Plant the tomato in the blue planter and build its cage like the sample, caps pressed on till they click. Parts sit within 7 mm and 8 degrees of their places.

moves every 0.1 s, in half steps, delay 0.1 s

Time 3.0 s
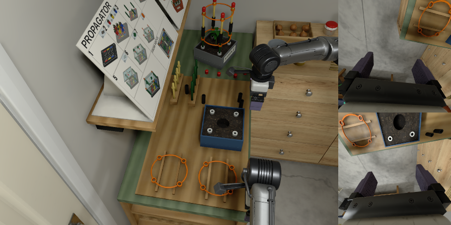C550 R566695423500600500518500598094e645660442 L548705330500600500519500598094e539667249

hold
B500497501
B500491503
B500482506
B500472509
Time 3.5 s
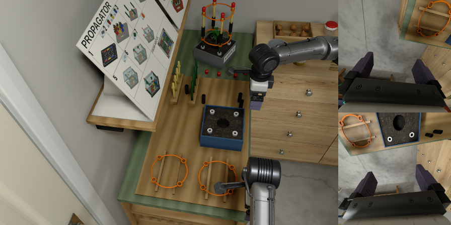C550 R566695424500600500518500598094e645660443 L548705331500600500518500598094e540667250

B499463512
B499456514
B498449517
B497443519
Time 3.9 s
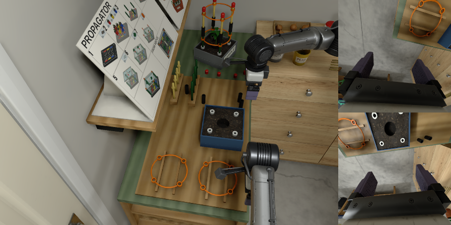C550 R564695437500600500514500599094e642660458 L550705344500600500514500599094e544667261

B497438520
B495435521
B494432522
B493431523
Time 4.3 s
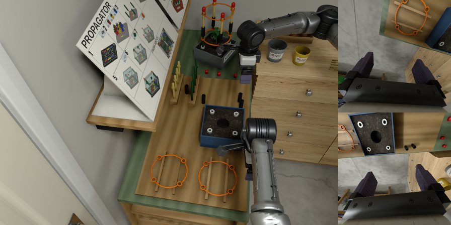C550 R562695458500600500508500600094e638660482 L553705364500600500508500600094e552667280

B491432523
B491434522
B490436521
B489440520
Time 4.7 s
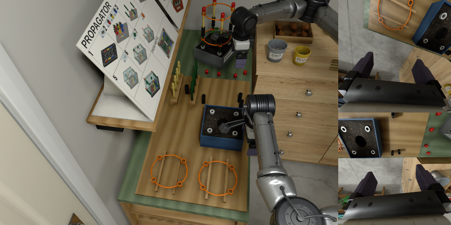C550 R559695481500600500501500600094e634660510 L557705386500600500501500600094e562667302

B490445518
B490452516
B491459514
B493467512
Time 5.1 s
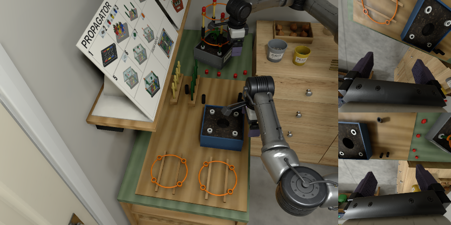C550 R558695498500600500496500600094e630660532 L561705403500600500496500600094e570667321

B494475509
B495484505
B498493502
hold
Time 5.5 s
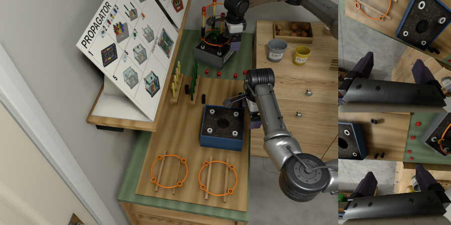C550 R557695505500600500493500600094e628660543 L563705411500600500494500600094e574667330

hold
hold
hold
hold
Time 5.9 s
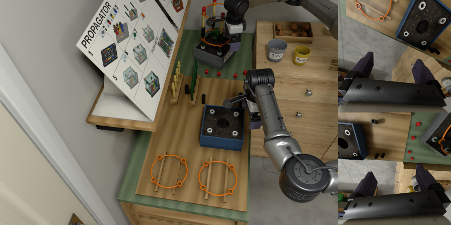C550 R557695504500600500493500600094e628660543 L562705410500600500494500600094e574667329

hold
hold
hold
R500502500 L500502500
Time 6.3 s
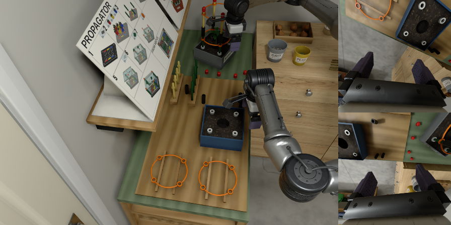C550 R557695505500600500493500600094e628660543 L562705410500600500494500600094e574667330

R500510500e500510500 L500510500e500510500
R500524500e500526500 L500524500e500524500
R500538500e500538500 L500538500e500538500
R500548500e500542500 L500548500e500546500
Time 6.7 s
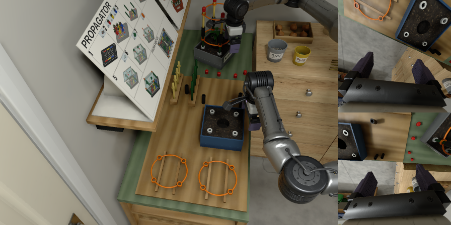C550 R557699505500600500493500600094e628662543 L562709410500600500494500600094e574670330

R500554500e501546502 L500554500e500550500
R500550500e501546502 L500552500e500548500
R500546500e500546500 L500546500e500546500
R500542500e500546500 L500542500e500544500
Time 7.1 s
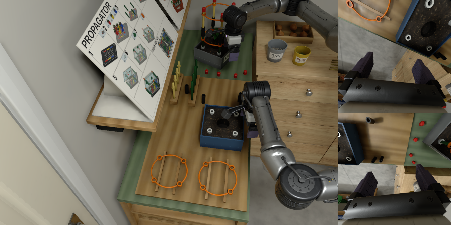C550 R557710505500600500493500600094e629672543 L562720410500600500494500600094e574680330

R500544500e500544500 L500542500e500544500
R500542500e500542500 L500540500e500540500
R500540500e500540500 L500540500e500540500
R500538500e500540500 L500540500e500540500
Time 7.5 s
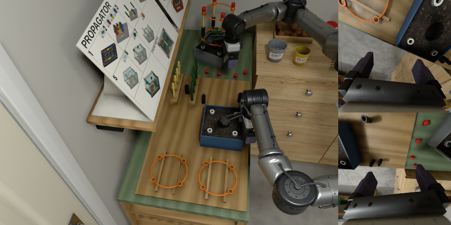C550 R557719505500600500493500600094e629682543 L562729410500600500494500600094e574690330

R500540500e500540500 L500540500e500540500
R500536500e500540500 L500534500e500536500
R500526500e500534500 L500524500e499528498
Re498522501 L500512500e499516503
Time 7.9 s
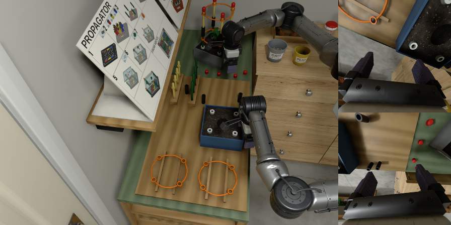C550 R557728505500600500493500600094e628692543 L562738410500600500494500600094e574699330

hold
hold
hold
hold
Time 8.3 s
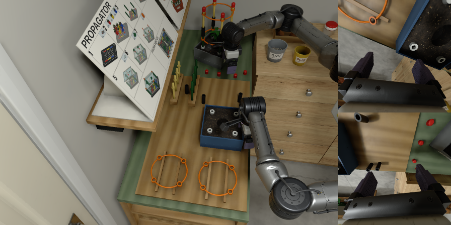C550 R557728505500600500493500600094e628693543 L562738410500600500494500600094e574700330

R494500494502494499472 L491502494500494500460
R483500489505488497500 L479504490500488500460
R468498480511480495500 L460506483500478500460
R456496474514472496500 L447508475500470500500
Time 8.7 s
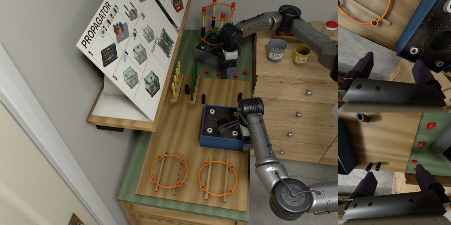C550 R555728503502600503487497599094e626693542 L559739409500600500487500599094e574700329

R451496472514468493500 L443510471500464500460
R451496472514468493500e435494466 L441510472500464500460
R451496472516468495500e438492464 L443510475500464500460
R449496474516466495500e439494459 L443512475501464502465
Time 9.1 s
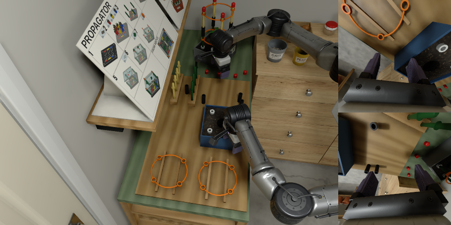C550 R544727497504599514464488593085e612693535 L547741403501600500462500592060e574701327

R449498474517466493500e441496457 L443514475501464502500
R451498472517468493500e448484457 L443516475500464500500
R451498472514468493500e450472456 L444518477500466500500
R450498475514468493500e455472458 L446522480498466501500
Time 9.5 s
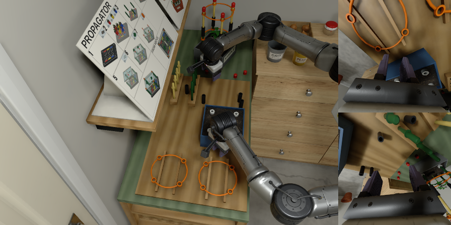C550 R533726491504596528441480579066e599691526 L534744397501600500438500579030e575702326

R450498475516468495500e456474455 L445522481498464501500
R452500474516468495500e458480454 L444522480501464502500
R452500474516466495500e459484453 L442524478501464502500
R452500474514466493500 L444524480500466500500
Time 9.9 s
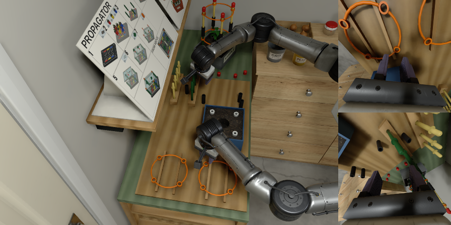C550 R522726486501592539423476559066e590686516 L522749393500600500419500559030e574704330

R451500477514468493500 L444524480500466500500
R452504479516468495500 L444524480498464501500
R454506477516466495500 L444524480498464501500
R455506479517466493500 L447524482501468502500
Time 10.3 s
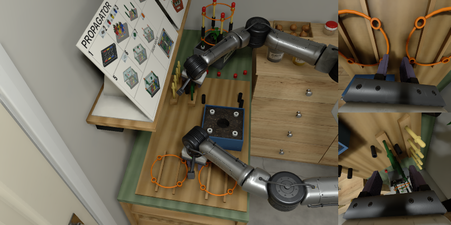C550 R512726481495587549410475535066e582684506 L509754388501600500407501536030e574705337

R456504481516468495500 L461518488501476502500
R456506481514468493500 L474512493498484501500
R456508484514468493500 L486506497498492501500
R457508485516468495500
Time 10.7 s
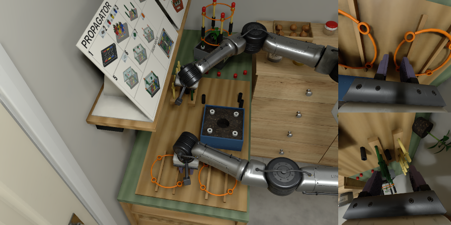C550 R502728476487581557403478509066e577684497 L502758386500600500402500520030e575705350

R461508488516466495500
R462510489514466493500
R461512492514468493500
R462512494516468495500
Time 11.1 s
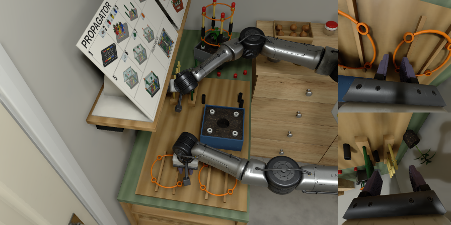C550 R493730474476576561403483482066e573685490 L502758386500600500402500519030e575705351

R465514497516466495500
R467516500516466495500
R468516502514468493500
R470518505514468493500
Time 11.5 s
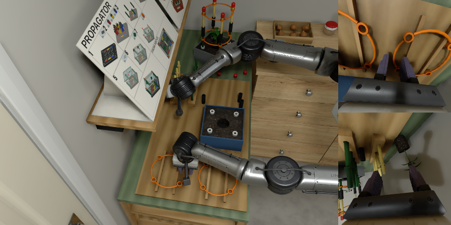C550 R486733473464570562410491457066e572687486 L502758386500600500402500519030e575705351

R472520509516468495500
R474522512516466495500
R477524515514468493500
R479524516514470493500
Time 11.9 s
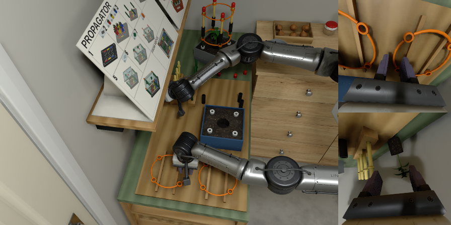C550 R479737475452565559423502436066e571689486 L502758386500600500402500520030e575705351

R484520513511476495500
R491514508508484497500
R496506505504492499500
hold
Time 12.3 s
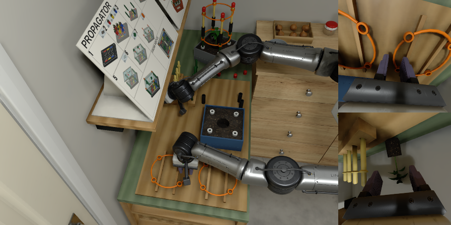C550 R477741478446562556434510425066e572691488 L502758386500600500402500520030e575705351

hold
hold
R493500504495500496500
R487502509491500494500
R479512516
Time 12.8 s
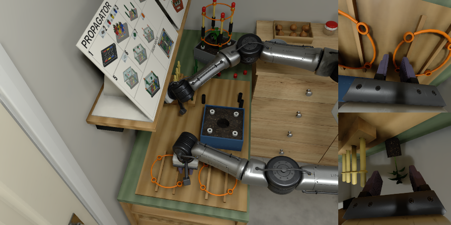C550 R476741479446563555435510425066e572691488 L502758386500600500402500519030e575705351

R475526524499502498500
R471536529
R471536529 L502500499
R471534529
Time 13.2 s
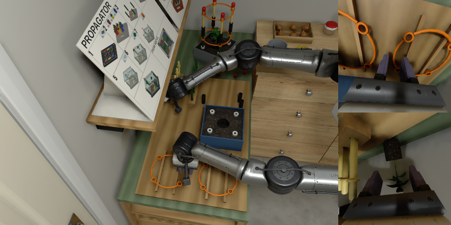C550 R471746483448566554434510425066e570696483 L502758386500600500402500520030e575705351

R473534528
R475530524
R482524519
R489514509
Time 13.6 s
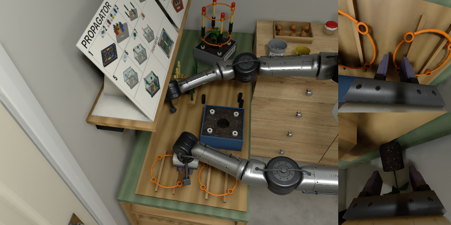C550 R464754490448566554434509425066e568707468 L502758386500600500402500520030e575705350

hold
hold
R501498502500500500497
hold
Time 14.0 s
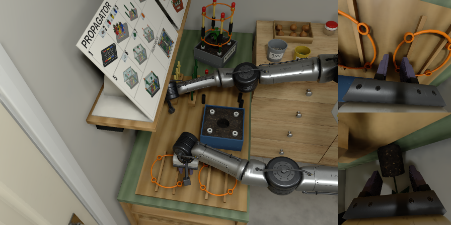C550 R463755491448566554434509425066e568709464 L502758386500600500402500520030e575705350

R500500500
hold
R499500498500500500497
hold
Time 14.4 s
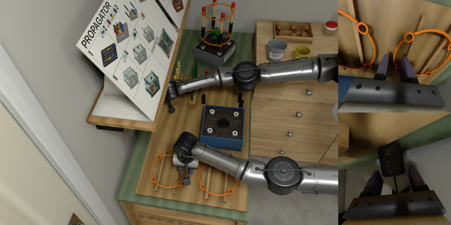C550 R464755491448566554434509425063e568708465 L502758386500600500402500520030e575705350

R500500500500500500497
hold
R500500500500500500497
hold
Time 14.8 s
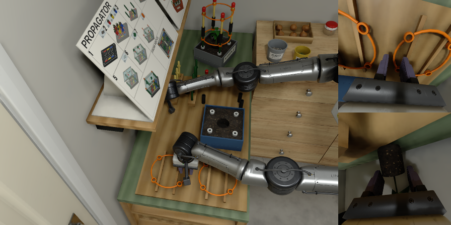C550 R463755491448566554434509425057e568708465 L502758386500600500402500520030e575705350

R500500500500500500497
hold
R500500500500500500497
hold
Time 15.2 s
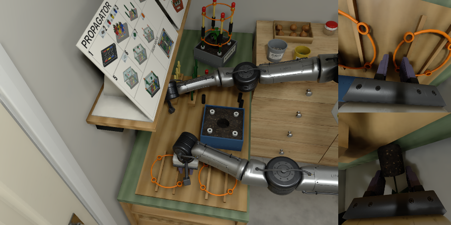C550 R463755491448566554434509425051e568708465 L502758386500600500402500520030e575705350

R500500500500500500497
hold
R502498499
R504488495498498501500
R509474492498496501500
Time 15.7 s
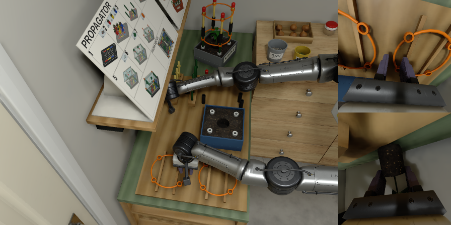C550 R464755491448566554434509425048e568708466 L502758386500600500402500520030e575705350

R520468482499492503500
R532470472499490503500e517448584
R540472466499488503500e517450573
R550468455499486503500
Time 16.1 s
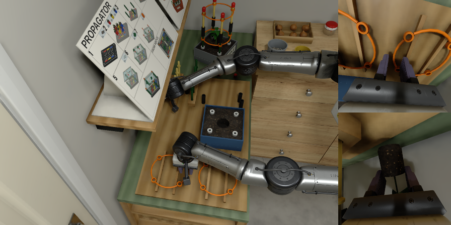C550 R468749487444565551438508422048e570699483 L502758386500600500402500520030e575705350

R564462444499482503500
R575458439499480506500
R579462438499478506500
R582464439499476506500
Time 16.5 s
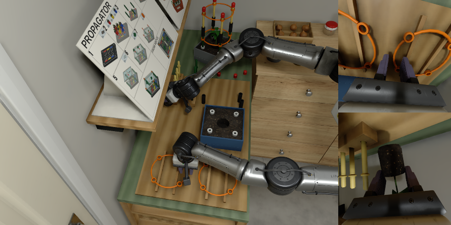C550 R483740474435563542450505414048e578687501 L502758386500600500402500520030e575705350

R583464441499476506500
R584466442499474506500e533470543
R586468446498472508500
R589472446498470508500
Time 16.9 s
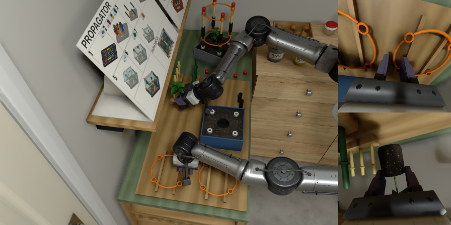C550 R499734463426560530464503407048e584683509 L502758386500600500402500519030e575706350

R591478445498468508500
R591484442498466508500
R590492441499464510500
R590502441499464510500
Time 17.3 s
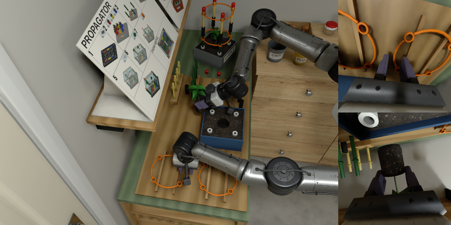C550 R519729451417555511487500401048e591681517 L502758386500600500402500520030e575706350

R590512443500466507500
R575516453499474506500e502510503
R553514468499482506500
R528510481499490503500
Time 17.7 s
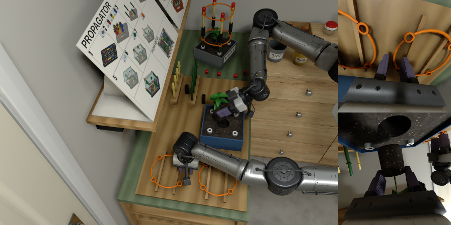C550 R539730438414550489512499401048e593684520 L502758386500600500402500520030e575705350

R510506493
hold
hold
hold
R500502500
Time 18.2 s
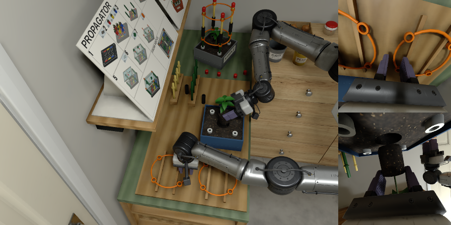C550 R542732437414549487515500401048e593685520 L502758386500600500402500520030e575705350

R500508500
R500516500501500502500
R500520500
R500522500
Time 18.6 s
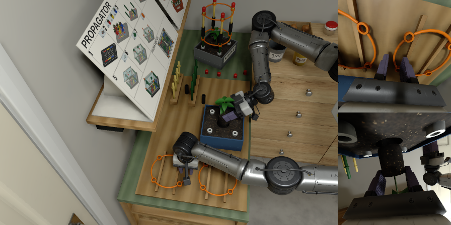C550 R542734437414549487515500401048e593686520 L502758386500600500402500520030e575705350

R500526500
R500528500
R500532500
R500532500
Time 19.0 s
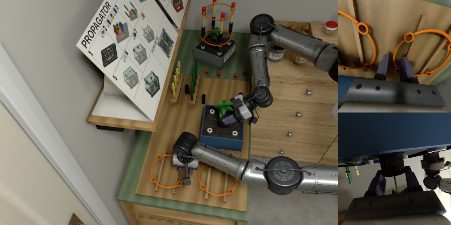C550 R542740437414548487515500401048e592689519 L502758386500600500402500520030e575705350

R500530500
R500524500
R500514500
hold
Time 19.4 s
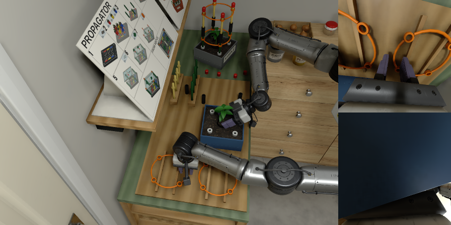C550 R542745437413548487515500401048e591693519 L502758386500600500402500520030e575705350

hold
R500504500500500500513
hold
hold
hold
